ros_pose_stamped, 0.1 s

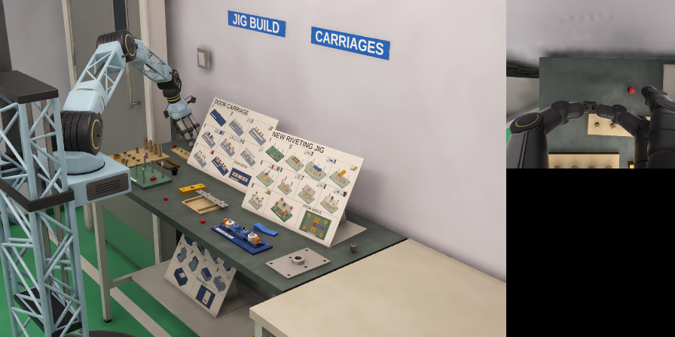R 819 544 58, 27 -2 -96, -6 -100 1, 16, tips 0 -22 158, 30 96 176, 0 18 160, -30 98 175. Base. Camera -753 -1840 1011, 59 72 -36, 77 -64 0
pose: {position: {x: 0.8192, y: 0.5445, z: 0.0581}, orientation: {x: 0.990, y: -0.031, z: 0.135, w: 0.007}}
gripper: {position: 0.0161}
thumb: {thumb_x: 0.0000, thumb_y: -0.0217, thumb_z: 0.1583}
index: {index_x: 0.0303, index_y: 0.0961, index_z: 0.1756}
middle: {middle_x: 0.0000, middle_y: 0.0177, middle_z: 0.1602}
ring: {ring_x: -0.0303, ring_y: 0.0977, ring_z: 0.1752}
base: {forward: 0.0000, left: 0.0000, turn_left: 0.000}

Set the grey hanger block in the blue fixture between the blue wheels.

pose: {position: {x: 0.7721, y: 0.5317, z: 0.0821}, orientation: {x: 0.978, y: -0.151, z: 0.139, w: 0.037}}
gripper: {position: 0.0013}
thumb: {thumb_x: 0.0000, thumb_y: -0.0138, thumb_z: 0.1542}
index: {index_x: 0.0303, index_y: 0.0954, index_z: 0.1759}
middle: {middle_x: 0.0000, middle_y: 0.0057, middle_z: 0.1542}
ring: {ring_x: -0.0303, ring_y: 0.0950, ring_z: 0.1761}
